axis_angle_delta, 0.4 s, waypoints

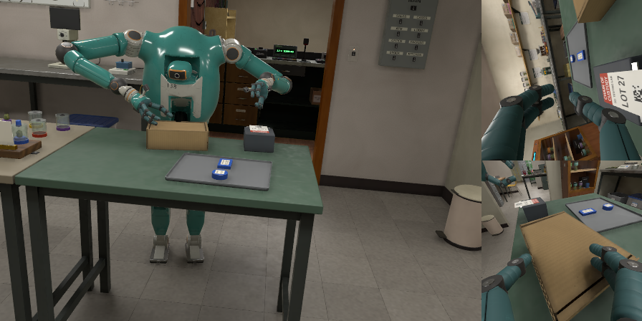R 480 -73 922, 43 79 -43, 88 -48 -2, 90, tips 0 -55 145, 12 50 147, -12 53 146. L 485 307 1015, 92 -34 -22, -14 26 -95, 22, tips 0 20 146, 12 -19 147, -12 -19 147. Base. Camera 2216 6 1334, -94 14 -32, 12 99 7

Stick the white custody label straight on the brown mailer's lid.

right position: -0.3 0.2 -0.7; rotation: 0.12 0.99 0.01 1.9; gripper: 8.8; thumb: 0.0 0.0 0.0; index: 0.0 0.0 0.0; middle: 0.0 -0.5 0.0
left position: -2.5 -0.4 -3.7; rotation: -0.62 0.78 0.08 17.6; gripper: 2.2; thumb: 0.0 0.0 0.0; index: 0.0 0.0 0.0; middle: 0.0 0.0 0.0
base: 0.0 0.0 0.0
